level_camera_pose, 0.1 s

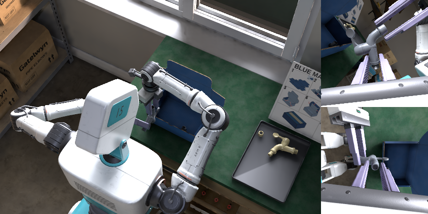R -88 1581 970, -2 100 1, 63 1 77, 33. L -117 1647 925, 91 3 -42, -16 -90 -41, 28. Base. Camera 2549, -3 85 53, 100 3 0
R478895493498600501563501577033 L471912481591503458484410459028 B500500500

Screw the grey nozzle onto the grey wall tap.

R478895493497600501525500597033 L471912481591503458484410459000
